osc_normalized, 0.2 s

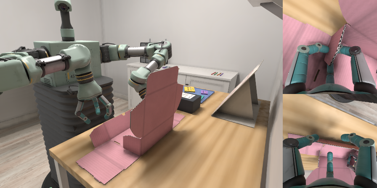R 374 -116 88, 14 14 -98, 16 97 16, 64, tips 0 -40 142, 35 20 142, -34 20 142. L 545 112 14, 62 2 -78, 67 -53 52, 0, tips 0 8 132, 12 -4 133, -4 -1 133. Base. Camera 879 -479 396, -58 74 -33, 79 62 1

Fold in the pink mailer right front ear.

[0.098, 0.005, -0.146, 0.000, 0.000, 0.000, 0.10, 0.000, 0.000, 0.000, 0.000, 0.000, 0.000, 0.000, 0.000, 0.000, 0.000, 0.000, 0.000, 0.000, 0.000, 0.000, 1.00, 0.000, 0.000, 0.000, 0.000, 0.000, 0.000, 0.000, 0.000, 0.000, 0.000, 0.000, 0.000]
